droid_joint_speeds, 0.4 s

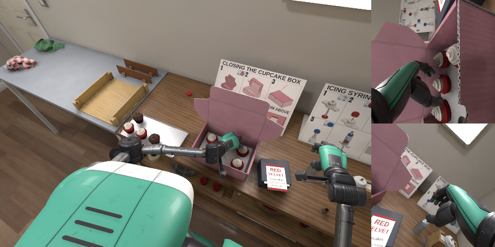R joints 12 52 14 118 54 -62 8, 531 -355 240, 43 7 -90, 89 14 44, 34, tips 15 23 125, 21 71 125, 4 71 125, -12 72 122, -28 74 110. L joints 60 19 -76 97 7 -70 21, 559 -33 73, 52 36 -77, -68 73 -11, 68, tips 15 -5 124, 23 -88 125, 6 -88 125, -10 -41 66, -22 -39 60. Torso joints 300. Base. Camera 32 -150 913, 51 33 -79, 47 -88 -7

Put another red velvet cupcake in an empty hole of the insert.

[0.00, 0.00, -0.01, 0.00, -0.01, 0.00, 0.00, 0.65, 0.000, 0.000, 0.000, 0.000, 0.000, 0.000, 0.000, 0.000, 0.000, 0.000, 0.000, 0.000, 0.000, 0.000, 0.000, 0.13, 0.25, 0.24, 0.44, 0.42, -0.26, -0.16, 0.21, 0.000, 0.010, 0.000, 0.000, -0.010, 0.000, 0.000, -0.012, 0.000, 0.000, 0.000, 0.000, 0.000, 0.000, 0.000, 0.000, 0.000, 0.000, 0.000]
